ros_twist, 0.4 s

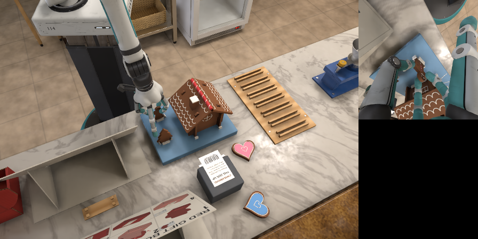R 366 306 96, -4 12 -99, -39 91 12, 35, tips 0 -25 146, 110 -36 132, 15 21 146, -15 21 146, -109 -35 132. Base. Camera 964 413 927, -55 -1 -83, 0 100 -2

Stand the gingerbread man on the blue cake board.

twist: {linear: {x: 0.001, y: 0.000, z: 0.004}, angular: {x: 0.00, y: 0.00, z: 0.00}}
gripper: {position: 0.038}
thumb: {thumb_x: 0.000, thumb_y: 0.000, thumb_z: 0.000}
index: {index_x: 0.000, index_y: 0.000, index_z: 0.000}
middle: {middle_x: 0.000, middle_y: 0.000, middle_z: 0.000}
ring: {ring_x: 0.000, ring_y: 0.000, ring_z: 0.000}
little: {little_x: -0.003, little_y: 0.000, little_z: -0.002}
cmd_vel: {linear: {x: 0.000, y: 0.000}, angular: {z: 0.000}}
